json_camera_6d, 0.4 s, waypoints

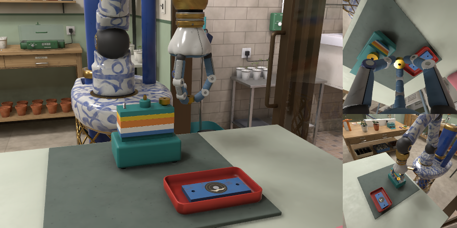R 39 -40 767, 0 95 30, 50 26 -82, 21, tips 0 -18 146, 15 9 146, -17 9 146. Base. Camera 365, 1 -95 -30
{"arm": {"position": [0.039, -0.040, 0.767], "rotation": [0.863, -0.153, 0.481, 0.505, 0.256, -0.824], "gripper": 0.021, "thumb": [0.000, -0.018, 0.146], "index": [0.015, 0.009, 0.146], "middle": [-0.017, 0.009, 0.146]}, "base": [0.000, 0.000, 0.000]}

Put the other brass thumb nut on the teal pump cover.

{"arm": {"position": [-0.071, -0.071, 0.765], "rotation": [0.934, -0.111, 0.341, 0.358, 0.288, -0.888], "gripper": 0.006, "thumb": [0.000, -0.011, 0.142], "index": [0.004, 0.003, 0.140], "middle": [-0.005, 0.003, 0.140]}, "base": [0.000, 0.000, 0.000]}
